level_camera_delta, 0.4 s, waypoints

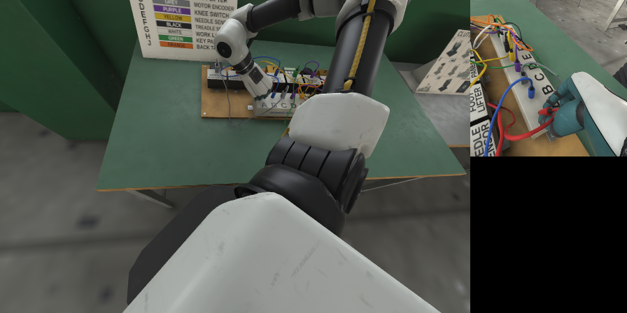R 159 437 466, 29 90 33, 73 2 -69, 3, tips 15 33 124, 16 57 126, 7 45 63, -10 42 56, -22 42 51. Base. Head -50 60. Camera 524, 11 91 40, 99 -12 0

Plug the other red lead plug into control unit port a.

R504499504490508516497t501509497i502490496m500500500r499501499l500500500 B500500500 E500500
